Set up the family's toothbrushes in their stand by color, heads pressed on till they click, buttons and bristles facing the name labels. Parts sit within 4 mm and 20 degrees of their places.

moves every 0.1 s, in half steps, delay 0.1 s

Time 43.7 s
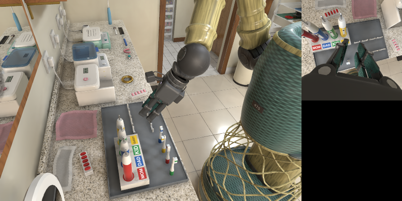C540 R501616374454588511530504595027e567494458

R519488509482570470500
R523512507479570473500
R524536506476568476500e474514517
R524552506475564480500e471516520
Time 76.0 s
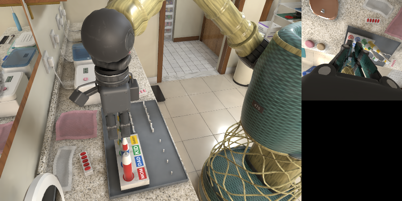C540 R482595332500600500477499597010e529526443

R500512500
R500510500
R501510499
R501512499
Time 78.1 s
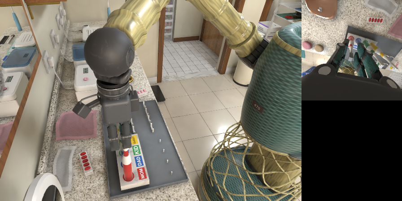C540 R482602332500600500477500597026e527528443

hold
R501480499
R503456500
R512430508e516480509
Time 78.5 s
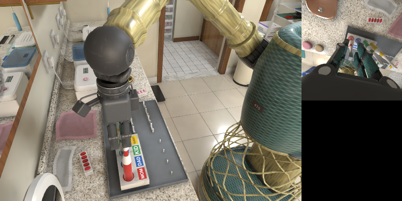C540 R482600332500600500477500597026e528528443

R522418520500500500531e521472524
R549428547e530456554
R576448569500500500540e534448582
R581466571500500500540e532454583
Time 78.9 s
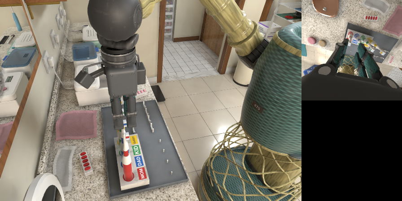C540 R487585337500600500477500597038e533521449

R568480562501500499540e527466571
R547492543501500499534e519478550
R530496527e513488531
R515498513e505496513
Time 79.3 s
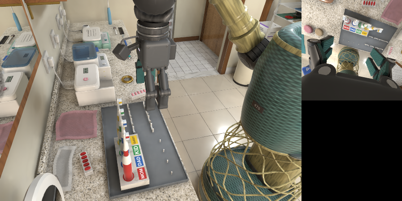C540 R502580350499600500477500597109e539513465

hold
hold
hold
hold
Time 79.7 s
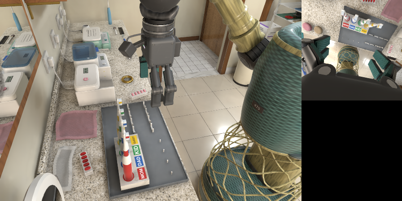C540 R504579352500600500477500597112e540512467

hold
hold
hold
hold
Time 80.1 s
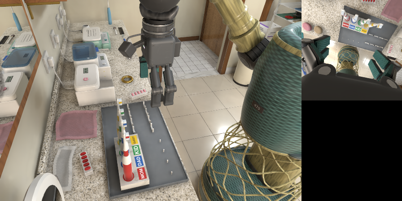C540 R504579352500600500477500597112e540512467

hold
hold
hold
hold
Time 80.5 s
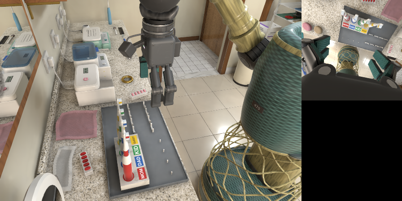C540 R504579352500600500477500597112e540512467

done
